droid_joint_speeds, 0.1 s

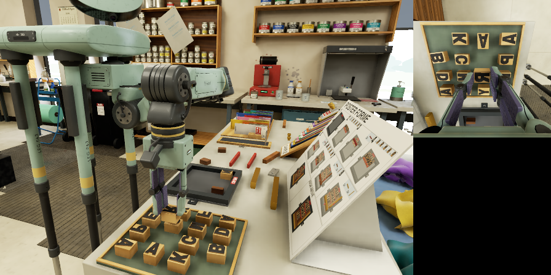R joints 0 109 86 92 71 93 -4, 575 -398 78, 1 0 -100, -100 0 -1, 33. Torso joints 619. Base. Camera 787 -818 365, -29 91 -29, 95 31 2

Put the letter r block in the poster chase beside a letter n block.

[-0.76, 0.01, -0.23, 0.60, -0.08, 0.00, 0.12, 0.77, 0.000, 0.000, 0.000, 0.00]
